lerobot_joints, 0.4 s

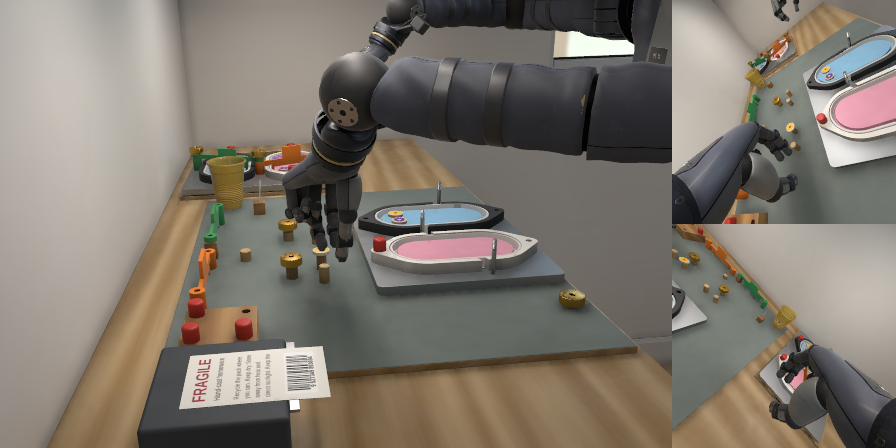R joints 87 81 -86 111 79 -55 18, 519 -371 146, 0 0 -100, 97 26 0, 34, tips 15 22 124, 24 71 126, 6 71 125, -10 40 66, -22 39 60. L joints 74 38 -74 73 102 -65 -45, 621 158 84, 0 -1 -100, -30 95 -1, 26, tips 15 -26 124, 24 -68 126, 6 -67 125, -10 -40 66, -21 -39 59. Torso joints 636. Base. Camera 682 869 360, -8 -94 -33, -99 10 -3
{"right_j1.pos": 87.3, "right_j2.pos": 80.9, "right_j3.pos": -86.3, "right_j4.pos": 110.5, "right_j5.pos": 79.2, "right_j6.pos": -55.5, "right_j7.pos": 18.0, "right_grip.pos": 35, "right_thumb_x.pos": 14.8, "right_thumb_y.pos": 22.2, "right_thumb_z.pos": 124.4, "right_index_x.pos": 24.1, "right_index_y.pos": 70.8, "right_index_z.pos": 125.5, "right_middle_x.pos": 6.4, "right_middle_y.pos": 71.1, "right_middle_z.pos": 125.0, "right_ring_x.pos": -9.8, "right_ring_y.pos": 40.3, "right_ring_z.pos": 65.6, "right_little_x.pos": -21.5, "right_little_y.pos": 38.9, "right_little_z.pos": 59.6, "left_j1.pos": 74.3, "left_j2.pos": 38.3, "left_j3.pos": -73.5, "left_j4.pos": 73.0, "left_j5.pos": 102.0, "left_j6.pos": -64.6, "left_j7.pos": -45.5, "left_grip.pos": 27, "left_thumb_x.pos": 14.9, "left_thumb_y.pos": -26.4, "left_thumb_z.pos": 124.5, "left_index_x.pos": 24.2, "left_index_y.pos": -67.7, "left_index_z.pos": 125.7, "left_middle_x.pos": 6.2, "left_middle_y.pos": -67.5, "left_middle_z.pos": 125.5, "left_ring_x.pos": -9.8, "left_ring_y.pos": -40.3, "left_ring_z.pos": 65.9, "left_little_x.pos": -21.4, "left_little_y.pos": -39.4, "left_little_z.pos": 59.2, "t1.pos": 636.4, "forward.pos": 0.0, "left.pos": 0.0, "turn_left.pos": 0.0}

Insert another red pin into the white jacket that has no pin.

{"right_j1.pos": 87.3, "right_j2.pos": 80.9, "right_j3.pos": -86.3, "right_j4.pos": 110.5, "right_j5.pos": 79.2, "right_j6.pos": -55.4, "right_j7.pos": 17.9, "right_grip.pos": 35, "right_thumb_x.pos": 15.0, "right_thumb_y.pos": 22.2, "right_thumb_z.pos": 124.0, "right_index_x.pos": 24.1, "right_index_y.pos": 70.9, "right_index_z.pos": 125.5, "right_middle_x.pos": 6.5, "right_middle_y.pos": 71.0, "right_middle_z.pos": 125.0, "right_ring_x.pos": -9.8, "right_ring_y.pos": 40.4, "right_ring_z.pos": 65.2, "right_little_x.pos": -21.2, "right_little_y.pos": 39.0, "right_little_z.pos": 59.1, "left_j1.pos": 76.4, "left_j2.pos": 37.2, "left_j3.pos": -73.7, "left_j4.pos": 57.7, "left_j5.pos": 101.0, "left_j6.pos": -62.0, "left_j7.pos": -43.5, "left_grip.pos": 27, "left_thumb_x.pos": 15.0, "left_thumb_y.pos": -26.4, "left_thumb_z.pos": 124.7, "left_index_x.pos": 24.1, "left_index_y.pos": -67.7, "left_index_z.pos": 125.7, "left_middle_x.pos": 6.2, "left_middle_y.pos": -67.1, "left_middle_z.pos": 125.7, "left_ring_x.pos": -9.8, "left_ring_y.pos": -39.7, "left_ring_z.pos": 65.3, "left_little_x.pos": -21.1, "left_little_y.pos": -39.2, "left_little_z.pos": 59.3, "t1.pos": 636.4, "forward.pos": 0.0, "left.pos": 0.0, "turn_left.pos": 0.0}
